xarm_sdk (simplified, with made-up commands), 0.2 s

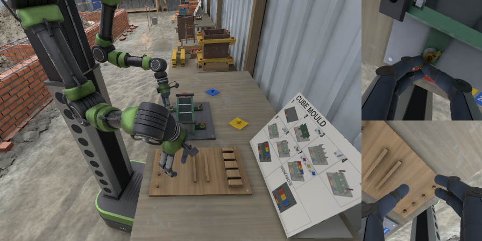R 493 -323 1013, 0 0 -100, -42 -91 0, 39, tips 0 -29 145, 12 28 147, -12 28 146. L 274 184 902, -3 17 -99, 54 -83 -16, 0, tips 0 8 145, 12 -5 147, -12 -1 145. Base. Camera 637 -702 1500, -25 76 -60, 96 27 -6
right.set_servo_cartesian([493.5, -322.7, 1013.3, -179.9, -0.2, -24.8])
right.set_gripper_position(265)
right.move_thumb(0.0, -28.5, 145.3)
right.move_index(11.5, 28.1, 146.9)
right.move_middle(-11.5, 27.7, 146.5)
left.set_servo_cartesian([274.0, 184.3, 902.4, -171.0, -4.0, 32.3])
left.set_gripper_position(0)
left.move_thumb(0.0, 7.9, 145.3)
left.move_index(11.5, -4.7, 147.0)
left.move_middle(-11.5, -1.0, 145.5)
base.move(0.0, 0.0, 0.0)

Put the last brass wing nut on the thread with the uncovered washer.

right.set_gripper_position(264)
right.move_thumb(0.0, -28.1, 145.2)
right.move_index(11.5, 28.8, 146.6)
right.move_middle(-11.5, 27.8, 146.4)
left.set_servo_cartesian([274.2, 184.4, 902.4, -171.1, -4.1, 32.3])
left.move_thumb(0.0, 10.1, 145.6)
left.move_index(11.5, -7.1, 147.4)
left.move_middle(-11.5, -3.3, 145.9)
base.move(0.2, 0.1, 0.0)
